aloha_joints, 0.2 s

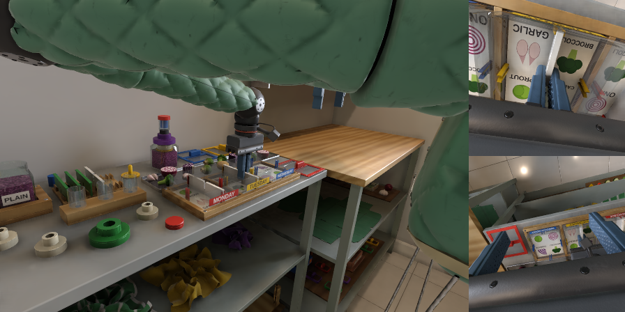R joints 98 38 -78 144 -73 95 -72, 410 -60 1110, 0 0 -100, 0 100 0, 110. L joints 94 34 -107 122 84 -76 89, 596 30 883, 0 1 -100, 0 100 1, 6. Torso joints 653. Base. Camera 112 603 1164, 65 -71 -29, -72 -69 6
[1.635, 0.585, -1.867, 2.132, 1.468, -1.327, 1.553, 0.05, 1.708, 0.657, -1.370, 2.512, -1.282, 1.652, -1.265, 1.00, 0.653, 0.000, 0.000, 0.000]

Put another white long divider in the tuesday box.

[1.635, 0.584, -1.867, 2.131, 1.469, -1.327, 1.552, 0.16, 1.709, 0.657, -1.369, 2.512, -1.281, 1.652, -1.265, 1.00, 0.653, 0.000, 0.000, 0.000]
